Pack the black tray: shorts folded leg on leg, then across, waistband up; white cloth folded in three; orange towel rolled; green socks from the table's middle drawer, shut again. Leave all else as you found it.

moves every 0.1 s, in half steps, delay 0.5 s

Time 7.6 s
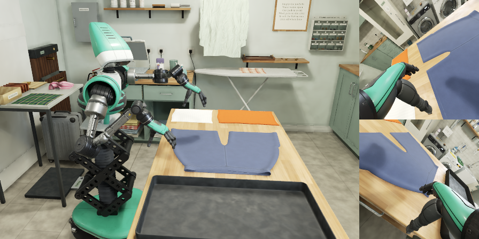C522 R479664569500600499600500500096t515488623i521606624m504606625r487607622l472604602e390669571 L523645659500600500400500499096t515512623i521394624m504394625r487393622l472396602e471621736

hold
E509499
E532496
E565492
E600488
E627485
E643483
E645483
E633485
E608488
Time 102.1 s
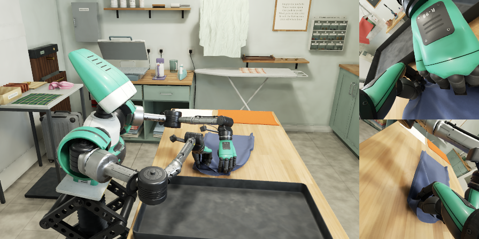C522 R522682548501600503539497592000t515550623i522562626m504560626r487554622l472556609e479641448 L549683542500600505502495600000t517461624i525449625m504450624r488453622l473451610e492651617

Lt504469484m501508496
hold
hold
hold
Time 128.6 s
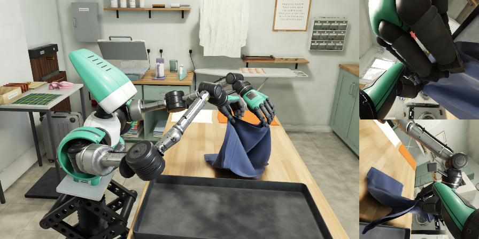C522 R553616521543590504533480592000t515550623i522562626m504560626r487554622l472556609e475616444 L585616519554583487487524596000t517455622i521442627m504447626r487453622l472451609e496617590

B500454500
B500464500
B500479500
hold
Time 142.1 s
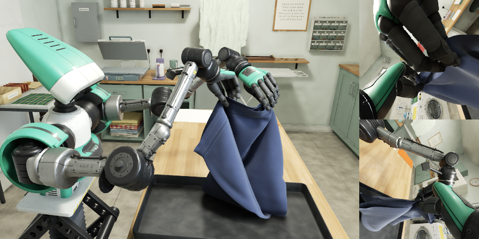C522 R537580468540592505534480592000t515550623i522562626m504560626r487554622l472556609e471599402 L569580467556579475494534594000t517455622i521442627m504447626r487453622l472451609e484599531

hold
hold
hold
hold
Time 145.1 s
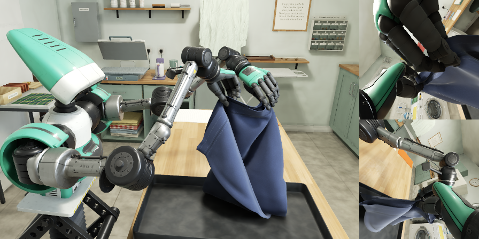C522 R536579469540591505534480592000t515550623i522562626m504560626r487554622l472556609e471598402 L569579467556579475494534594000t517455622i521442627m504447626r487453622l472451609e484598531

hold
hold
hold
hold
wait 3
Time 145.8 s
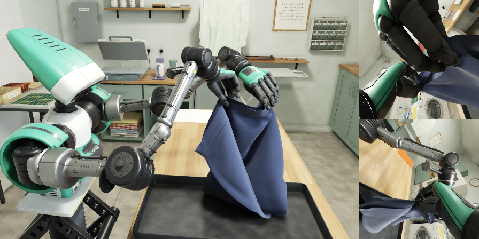C522 R536579469540591505534480592000t515550623i522562626m504560626r487554622l472556609e471598402 L569579467556579475494534594000t517455622i521442627m504447626r487453622l472451609e484598531

hold
R498496500 L498490500
R498494500 L496482503500498500500
R496490501 L495474505502498502500
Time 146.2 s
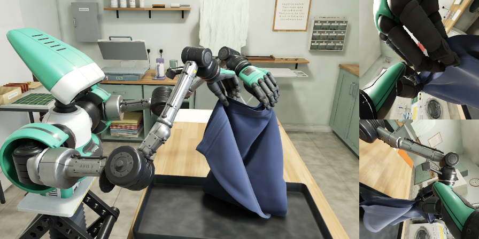C522 R536579469540591505534480592000t515550623i522562626m504560626r487554622l472556609e471598402 L569579467556579475494534594000t517455622i521442627m504447626r487453622l472451609e484598531

R494488499 L495470507502496502500
R494488501 L495468507
R496490501 L496470509500496500500
R496492501 L496474511
R496492501 L496480513502496502500
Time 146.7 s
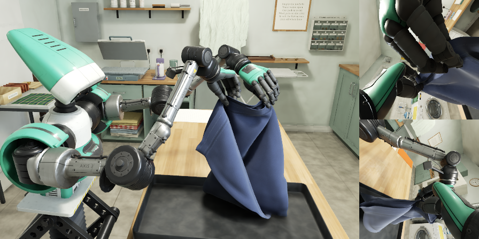C522 R536579469540591505534481592000t515550623i522562626m504560626r487554622l472556609e471598402 L568577467556579475493534594000t517455622i521442627m504447626r487453622l472451609e484597531

R496494501 L494488513502496502500
R496494501 L492492514
R496496501 L495496517500496500500
R496496503 L495496517500496500500
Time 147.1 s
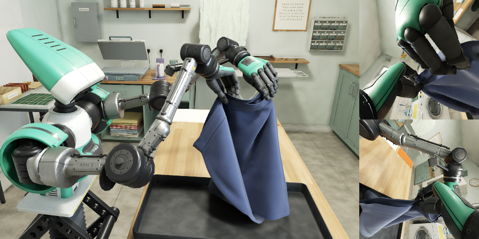C522 R536577469540591505534481592000t515550623i522562626m504560626r487554622l472556609e471597403 L568571469556580477491533594000t517455622i521442627m504447626r487453622l472451609e483591530

L495498519500496500500
R496496503 L494496523498496500500
R496496503 L493496526498496502500
R497496505 L493496526500496502500
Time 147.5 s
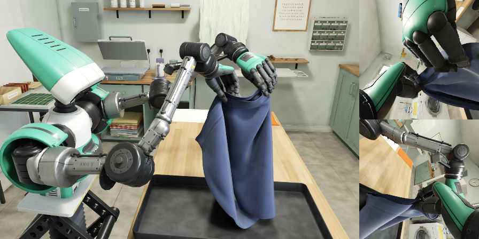C522 R535576469540591505534480592000t515550623i522562626m504560626r487554622l472556609e471596403 L567569472555581479488532594000t517455622i521442627m504447626r487453622l472451609e483591532

R497498505 L493496528
R497498505 L493498530500498500500
R497498505 L494498532498496500500
R497498505 L494498532
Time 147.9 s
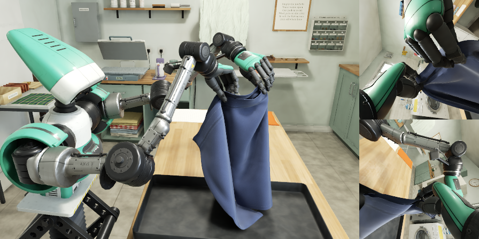C522 R535576469540591505534480592000t515550623i522562626m504560626r487554622l472556609e471596403 L566569476556581480485533593000t517455622i521442627m504447626r487453622l472451609e483593535

R497498505 L495498527500496500500
L495498519
hold
L498498502
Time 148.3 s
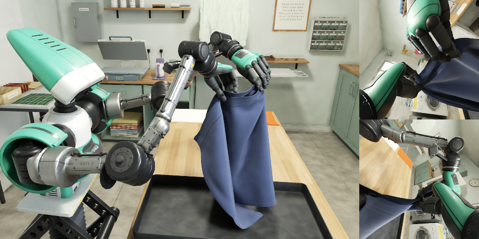C522 R534576470540591505534480592000t515550623i522562626m504560626r487554622l472556609e471596404 L565569482556581482483533593000t517455622i521442627m504447626r487453622l472451609e484595539

hold
L498498500
hold
hold
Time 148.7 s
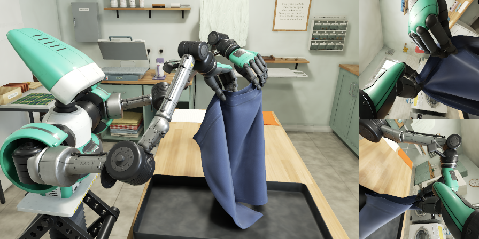C522 R534576471540591505534481592000t515550623i522562626m504560626r487554622l472556609e471596404 L564569487556581482481533593000t517455622i521442627m504447626r487453622l472451609e484597542

hold
hold
hold
hold
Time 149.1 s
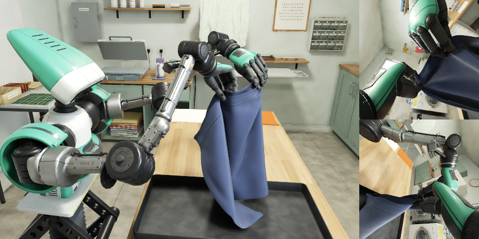C522 R534576471540591505534480592000t515550623i522562626m504560626r487554622l472556609e471596404 L564569487556581483481533593000t517455622i521442627m504447626r487453622l472451609e484596542

hold
hold
hold
hold
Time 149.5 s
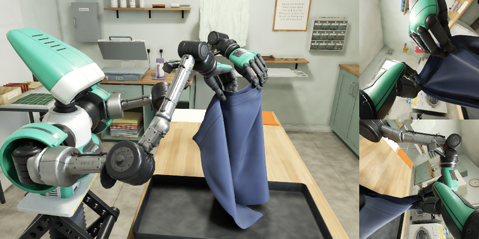C522 R534576471540591505534480592000t515550623i522562626m504560626r487554622l472556609e471596404 L564569487556581483481533593000t517455622i521442627m504447626r487453622l472451609e484596542

hold
hold
hold
hold
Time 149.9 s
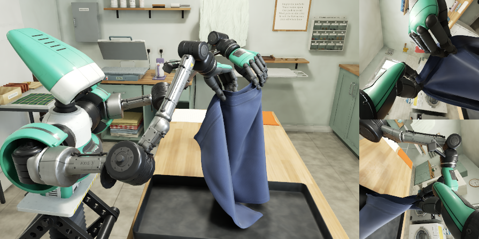C522 R534576471540591505534480592000t515550623i522562626m504560626r487554622l472556609e471596404 L564569487556581483481533593000t517455622i521442627m504447626r487453622l472451609e484596542

hold
hold
hold
hold
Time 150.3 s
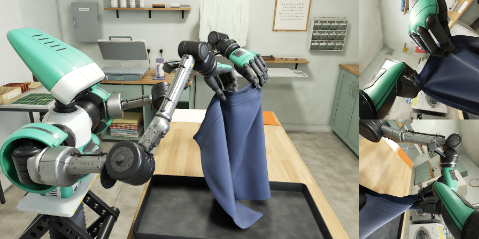C522 R534576471540591505534480592000t515550623i522562626m504560626r487554622l472556609e471596404 L564569487556581483481533593000t517455622i521442627m504447626r487453622l472451609e484596542

hold
hold
hold
hold
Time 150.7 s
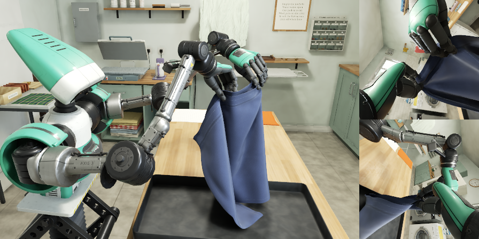C522 R534576471540591505534480592000t515550623i522562626m504560626r487554622l472556609e471596404 L564569487556581483481533593000t517455622i521442627m504447626r487453622l472451609e484596542

hold
hold
hold
hold
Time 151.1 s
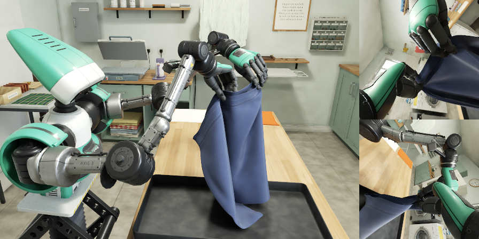C522 R534576471540591505534480592000t515550623i522562626m504560626r487554622l472556609e471596404 L564569487556581483481533593000t517455622i521442627m504447626r487453622l472451609e484596542

hold
hold
hold
hold
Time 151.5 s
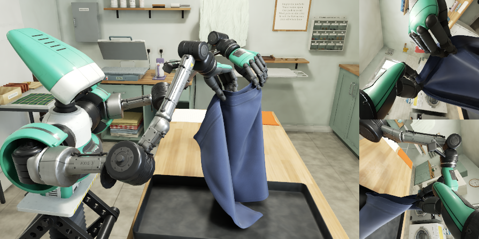C522 R534576471540591505534480592000t515550623i522562626m504560626r487554622l472556609e471596404 L564569487556581483481533593000t517455622i521442627m504447626r487453622l472451609e484596542

hold
hold
hold
hold
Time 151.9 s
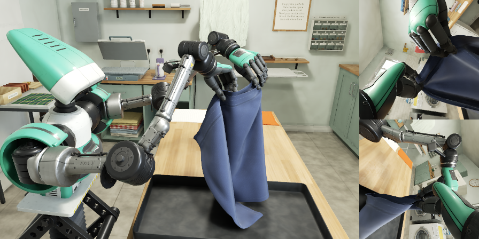C522 R534576471540591505534480592000t515550623i522562626m504560626r487554622l472556609e471596404 L564569487556581483481533593000t517455622i521442627m504447626r487453622l472451609e484596542

hold
hold
hold
hold
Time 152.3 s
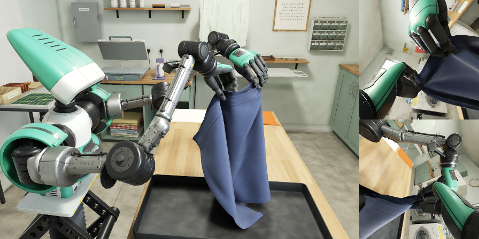C522 R534576471540591505534480592000t515550623i522562626m504560626r487554622l472556609e471596404 L564569487556581483481533593000t517455622i521442627m504447626r487453622l472451609e484596542

hold
hold
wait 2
R498502498 L499506494
R497508494 L497514486500502500500
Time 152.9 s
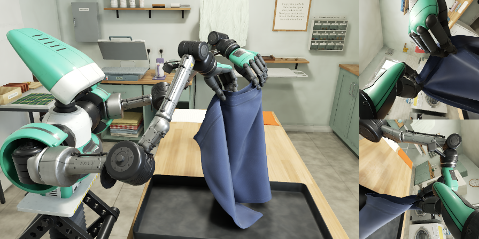C522 R534576471540591505534480592000t515550623i522562626m504560626r487554622l472556609e471596404 L564569487556581483481533593000t517455622i521442627m504447626r487453622l472451609e484596542

R496516491 L498522478
R495518487 L499526472498504500500
R495520485 L498528470498504498500
R495522487 L498530470500504498500
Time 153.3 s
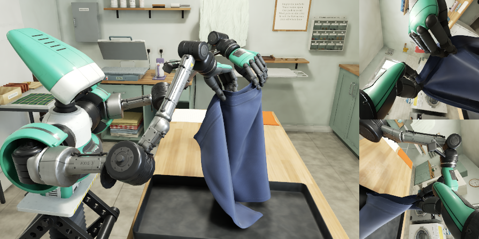C522 R534576471540591505534480592000t515550623i522562626m504560626r487554622l472556609e471596404 L564569487556581483481533593000t517455622i521442627m504447626r487453622l472451609e484597542

R495522487 L497530472500504498500
R495522487 L497530472
R497520484 L498530470498504498500
R499522482 L498528470498506498500
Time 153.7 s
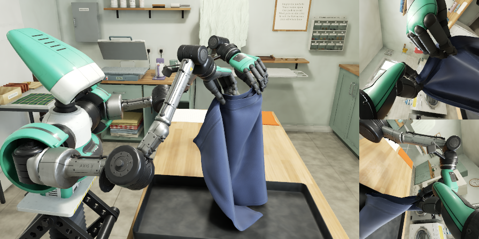C522 R534579469540591505534480592000t515550623i522562626m504560626r487554622l472556609e470600401 L564574482555581481483533593000t517455622i521442627m504447626r487453622l472451609e484601541

R497520482 L498530470496506501500
R498522480500498502500 L498528470496504501500
R499520482 L500528467496504501500
R498522480500500502500 L500528467498506498500
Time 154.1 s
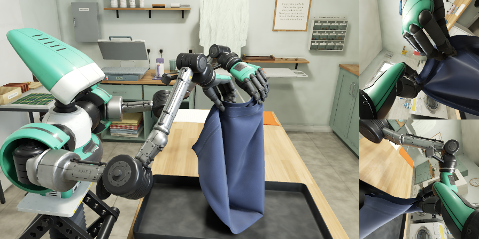C522 R533583466541591505534480592000t515550623i522562626m504560626r487554622l472556609e470603398 L564579477556580479485534593000t517455622i521442627m504447626r487453622l472451609e485605540

R498522480 L500530469498506498500
R498522480500500502500 L498528470498504498500
R498522480 L498526468496504501500
R498522480500500502500 L498528468496506501500
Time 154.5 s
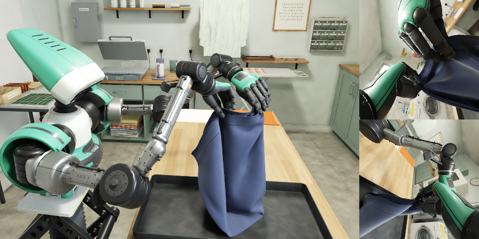C522 R533589462540592505533480592000t515550623i522562626m504560626r487554622l472556609e468608394 L564586469555580475489536593000t517455622i521442627m504447626r487453622l472451609e485610537

R498524478 L500528469
R498524478500500502500 L501528471498504498500
R498524480 L498530470498504498500
R498524480 L499530472496506501500
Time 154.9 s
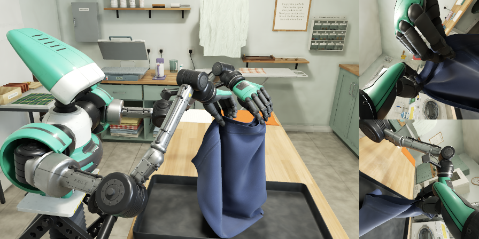C522 R533593458539592505534481592000t515550623i522562626m504560626r487554622l472556609e466611391 L564592463555579472492538592000t517455622i521442627m504447626r487453622l472451609e484614534

R498526480498500502500 L499530472496506501500
R498528480 L499532472496504501500
R498530478500500502500 L499532472496502499500
R498530478500500502500 L499532474496502499500
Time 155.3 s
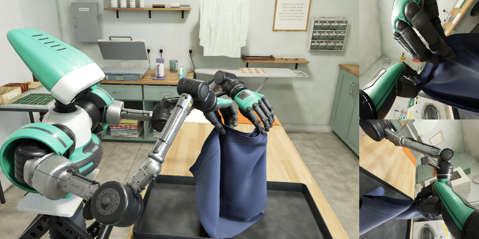C522 R532599454538592505534481592000t515550623i522562626m504560626r487554622l472556609e464615387 L564598456554578469496540592000t517455622i521442627m504447626r487453622l472451609e484617532

R500530478500500502500 L499532474494504499500
R501530482500500502500 L499532474494504501500
R500532480500500502500 L500534476494502501500
R498534480501500504500 L500532476496502501500
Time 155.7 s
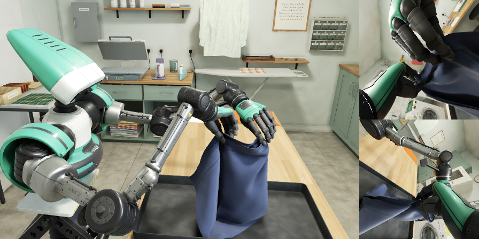C522 R532604450537593505534482592000t515550623i522562626m504560626r487554622l472556609e461619384 L564605450552578465498542591000t517455622i521442627m504447626r487453622l472451609e483621529

R498534478 L497534474496502501500
R500534480 L498532476496502501500
R499528484 L499528482496502501500
R500520488 L500520488496502499500
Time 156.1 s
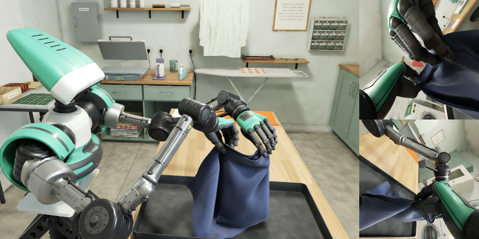C522 R532611445536593505534482592000t515550623i522562626m504560626r487554622l472556609e458623381 L564611445551576461500545589000t517455622i521442627m504447626r487453622l472451609e482625526

L499508494
L500502498
hold
hold
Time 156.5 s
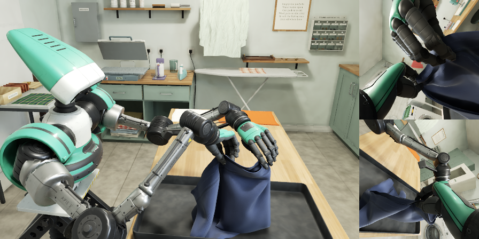C522 R532617442535594506534482592000t515550623i522562626m504560626r487554622l472556609e455626379 L564617440550576459501548588000t517455622i521442627m504447626r487453622l472451609e481627524

hold
hold
hold
hold
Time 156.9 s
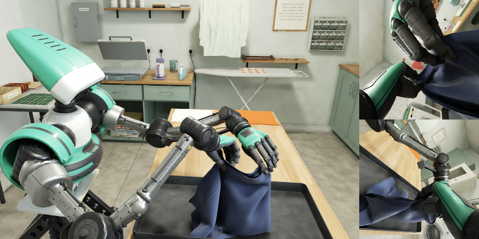C522 R532620440535594505534482592000t515550623i522562626m504560626r487554622l472556609e454627378 L564620438550575457502549587000t517455622i521442627m504447626r487453622l472451609e480629523

hold
hold
hold
hold
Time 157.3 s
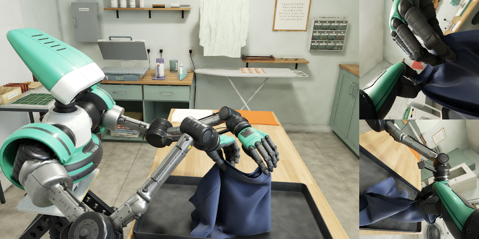C522 R532620440535594505534482592000t515550623i522562626m504560626r487554622l472556609e454627378 L564620438550575457502549587000t517455622i521442627m504447626r487453622l472451609e480629523

hold
hold
hold
hold
hold
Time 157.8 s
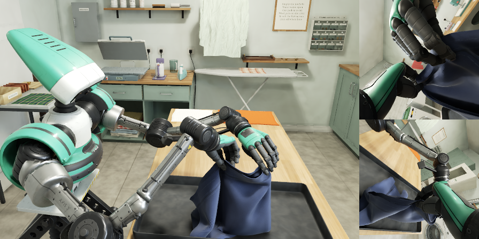C522 R532620440535594505534482592000t515550623i522562626m504560626r487554622l472556609e454627378 L564620438550575457502549587000t517455622i521442627m504447626r487453622l472451609e480629523

R499512506498500502500 L499510506503500504500
R501526514497500505500 L501522514505498505500
R504540524497500505500 L502536524507498507500
R505546528497502507500 L504542530507496507500
R506552531495502507500 L502544534508496509500e498512525
R504550534495502507500 L502544534508496509500e501510526
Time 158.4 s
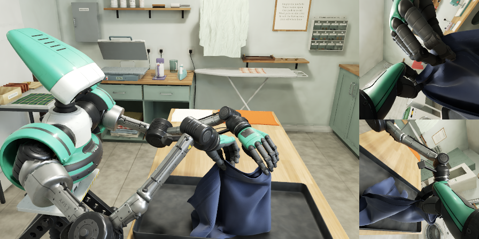C522 R532620440535594505534482592000t515550623i522562626m504560626r487554622l472556609e454627378 L564620438550575457502549587000t517455622i521442627m504447626r487453622l472451609e480629523

R504550534495502505500 L503540536508498509500e500510522
R507548535495502505500 L503542538510496510500
R507544535495502507500e512506520 L505538540510496508500
R507542537495500507500e514502522 L505538540510496508500
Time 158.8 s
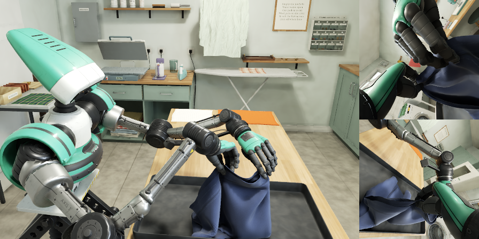C522 R533629445531595503536486592000t515550623i522562626m504560626r487554622l472556609e455630381 L565628444547579462498545589000t517455622i521442627m504447626r487453622l472451609e480632527

R507542539495500507500 L504536542508496509500
R507542539497500505500 L504534544508496509500
R510538541497502505500 L506530546510496508500
R510540543497502507500 L509532547510496508500
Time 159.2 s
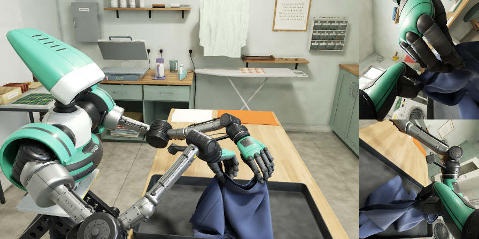C522 R534638451527596500537490592000t515550623i522562626m504560626r487554622l472556609e456632384 L565636450543584467493540592000t517455622i521442627m504447626r487453622l472451609e480633530

R510538543497502507500 L509532547510496508500
R510538545495500507500 L509530549509494506500
R511534547495500507500 L510528551509494506500
R511532549497500507500 L510526553510496508500
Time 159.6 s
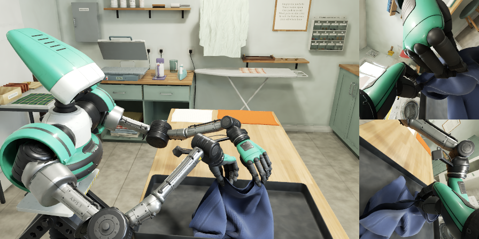C522 R536647459522598497538495592000t515550623i522562626m504560626r487554622l472556609e460634390 L566644460539588474488533594000t517455622i521442627m504447626r487453622l472451609e479635535

R511530547497502505500 L512526555510496508500
R511530547497502505500 L512522553507496507500
R509524539497500505500 L508518543507496505500
R507516529 L506510531505496505500
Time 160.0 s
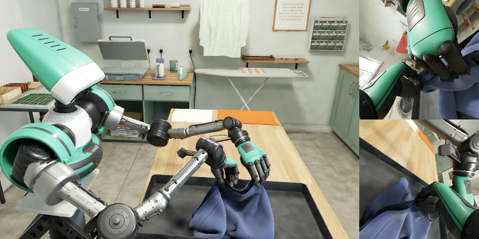C522 R538656468516598494539500592000t515550623i522562626m504560626r487554622l472556609e464635398 L568651470535592481483526595000t517455622i521442627m504447626r487453622l472451609e479636539

R503506516 L503504516
hold
hold
hold
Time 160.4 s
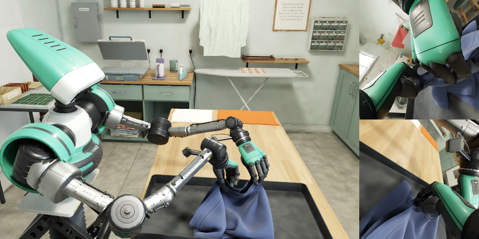C522 R540662478512599491540503592000t515550623i522562626m504560626r487554622l472556609e467635407 L570656481530594487479520596000t517455622i521442627m504447626r487453622l472451609e479635542

hold
hold
R500502500t504526486i498482493l500501500
R500504498t503513493i499488496m500495497r500505500l500505500
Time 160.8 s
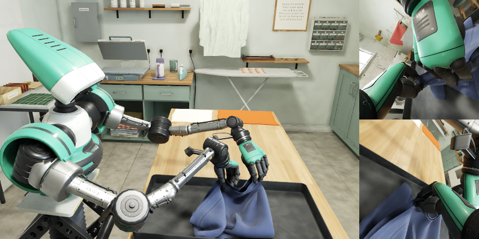C522 R541664481511599491539504592000t515550623i522562626m504560626r487554622l472556609e468635409 L571657484529595489478517596000t517455622i521442627m504447626r487453622l472451609e479634543

R500508498t501490500i499499499m500503499r500508500l500510500
R498510500500502500500t501477502i500506500m500509500r500512500l500513500
R498510500t501476501i499508500m500510500l500511500
R498510500t500480500i500508500m500507500r500508500
R498510500t500492500i500503500m500502500
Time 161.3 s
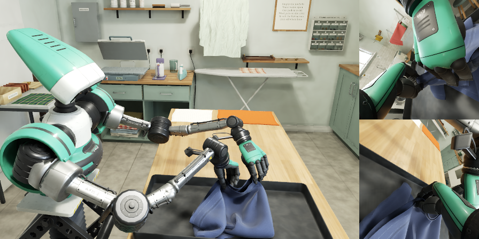C522 R541664480511599491539504592000t514550623i521562626m504560626r487554622l472556609e468635409 L571657484529595489478517596000t517455622i521442627m504447626r487453622l472451609e479634543

R498510500t500498500
R498510500
R498510498
R498508498500500502500
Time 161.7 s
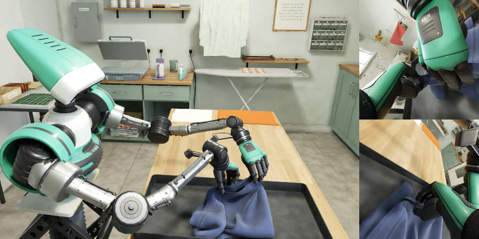C522 R541666480511599491540504591028t515526624i521569625m504570625r487567622l472571609e467636409 L571657484529595489478517596000t517455622i521442627m504447626r487453622l472451609e479634543

R498506500
hold
hold
hold
